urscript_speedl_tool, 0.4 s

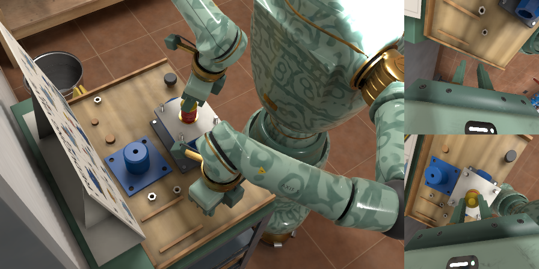R 3 730 550, -26 96 8, 28 0 96, 28. L 61 752 315, 1 100 -1, 71 0 70, 27. Base. Camera 898, 4 84 53, 100 -4 0

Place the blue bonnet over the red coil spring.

speedl(in_tool([0.026, -0.010, -0.055, 0.01, -0.03, 0.00]), a=5) # right
rq_move(189) # right
speedl(in_tool([0.000, 0.000, 0.000, 0.00, 0.00, 0.00]), a=5) # left
rq_move(193) # left
set_base([0.000, 0.000, 0.000])
